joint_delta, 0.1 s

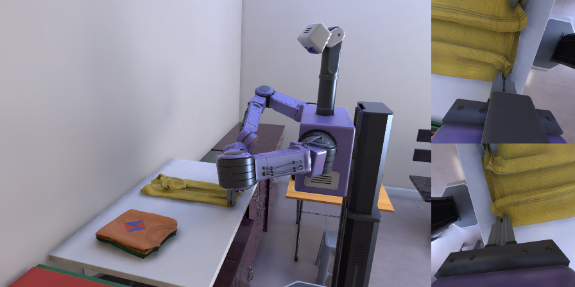R joints 109 30 62 127 69 65 -13, 362 -23 19, 9 19 -98, 100 -1 9, 4. L joints 96 52 72 134 -76 -84 17, 361 115 19, 8 -12 -99, -100 0 -8, 7. Torso joints 670. Base. Camera 99 1202 610, 28 -91 -30, -96 -29 0

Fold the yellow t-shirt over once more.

R517511519518535520488499 L528507507517552483507501 B500500500
